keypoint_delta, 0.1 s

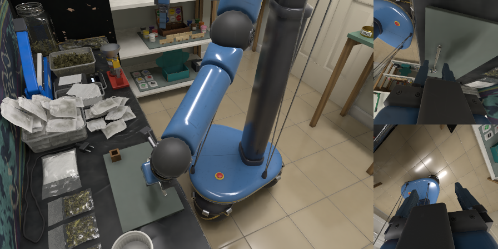R -111 431 1243, -9 100 1, 3 -1 100, 94. L -72 552 413, -20 87 46, -91 0 -41, 36. Base. Camera 595, 0 66 75, 100 -1 0

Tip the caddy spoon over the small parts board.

R500500500 L509467504490499496511499505 B500500500
